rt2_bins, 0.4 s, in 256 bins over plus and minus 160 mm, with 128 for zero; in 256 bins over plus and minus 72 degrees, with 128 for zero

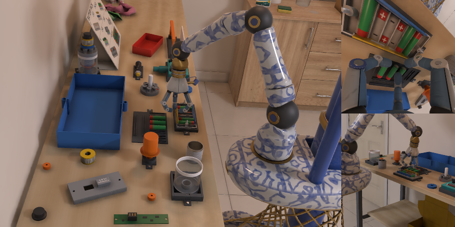R 420 -195 58, 0 21 -98, -1 98 21, 31, tips 0 -24 133, 20 12 132, -20 11 132. Base. Camera 574 1213 994, -8 -83 -56, -100 3 9

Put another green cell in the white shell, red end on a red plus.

0 172 124 116 112 127 128 200 128 128 128 128 128 128 128 128 128 128 128 128
